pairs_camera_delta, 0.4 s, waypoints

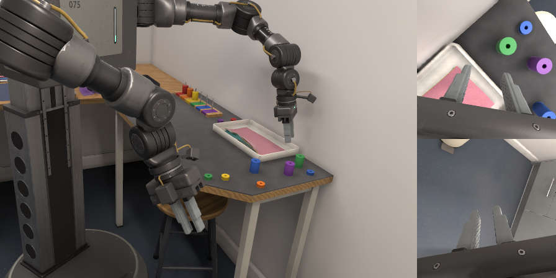R -32 184 759, 39 91 15, 82 -27 -50, 21. L 290 -8 1284, 14 94 30, -38 33 -86, 47. Base. Camera 563, 10 -91 -40

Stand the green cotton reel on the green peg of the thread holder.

R: position x=+0 y=+0 z=+0 | L: position x=+34 y=+48 z=-33 rotation rx=+0.3 ry=+0.6 rz=-0.1 | base forward=+0 left=+0 turn_left=+0.0
